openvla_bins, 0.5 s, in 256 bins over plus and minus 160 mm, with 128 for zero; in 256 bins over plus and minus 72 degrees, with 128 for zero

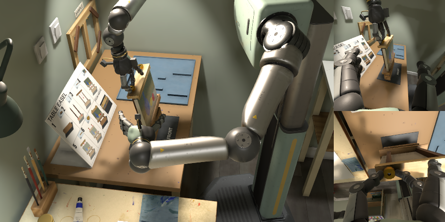R -145 -99 1509, 21 75 62, 21 -66 72, 22, tips 0 -21 144, 23 89 140, 0 19 146, -23 89 140. L -89 26 1331, -5 -54 84, 100 -5 3, 126, tips 0 76 145, 23 -74 147, 0 -74 147, -23 -74 147. Base. Camera 1249, -3 -75 -66

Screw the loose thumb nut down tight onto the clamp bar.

128 128 128 150 205 192 15 128 128 128 128 126 129 128 128 128 128 122 131 128 128 128 128 128 128 255 128 128 128 128 128 128 128 128 128 128 128 128 128 128 128
